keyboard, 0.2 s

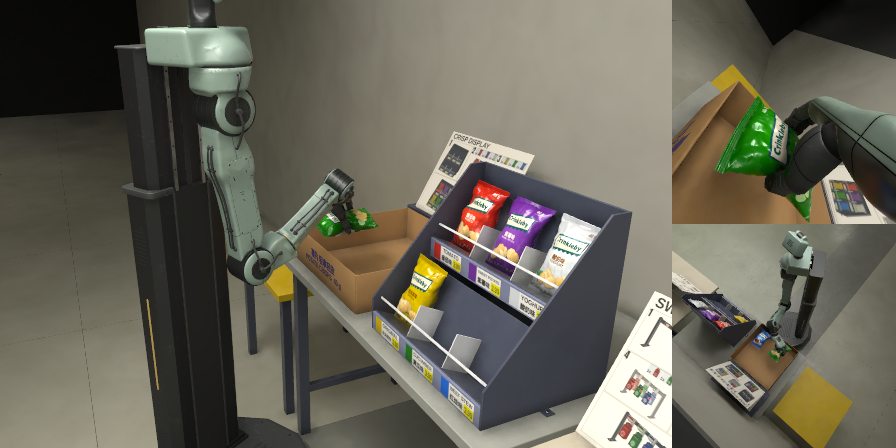R 21 651 1868, 28 89 35, -26 -28 92, 72, tips 19 12 149, 31 102 150, 8 103 150, -13 49 78. Base. Camera 1562, 0 33 94, 100 1 0

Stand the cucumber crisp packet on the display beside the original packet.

> d6 r13 s19 i3 e2 j1 x2
